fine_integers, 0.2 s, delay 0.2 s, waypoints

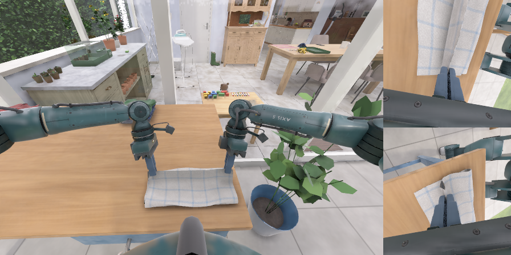R 404 -124 882, -41 13 -90, -91 -3 41, 2. L 395 132 882, -40 -15 -90, -91 -2 41, 2. Base. Head 0 39. Camera 115 0 1303, 78 0 -63, 0 -100 0
40409,-12439,88247,20375,-20415,-5717,247,39458,13211,88244,19846,-18746,-2724,246,0,0,0,9,6828

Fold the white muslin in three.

42272,-12335,86828,20031,-20139,-6188,245,41281,13229,86806,19716,-18584,-2970,265,0,-8,0,9,6844
